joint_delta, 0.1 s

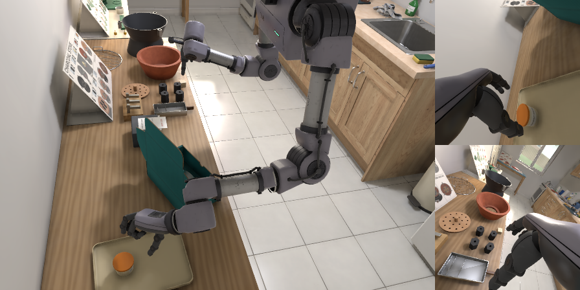R joints -16 -6 126 -45 -106 90, 274 -364 1038, 13 -3 -99, -23 -97 0, 96, tips 15 -12 123, 26 105 124, 5 106 125, -16 106 122, -40 102 103. L joints -1 24 89 57 -38 -74, 526 367 915, 50 14 -86, -62 74 -24, 79, tips 15 0 125, 25 -94 126, 5 -94 125, -11 -40 66, -27 -38 60. Torso joints 709. Base. Camera 503 900 1748, -23 -71 -67, -97 24 8

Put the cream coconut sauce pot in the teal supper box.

L507497486507502487501t500501500i500500499m500501500r500500500l500500500
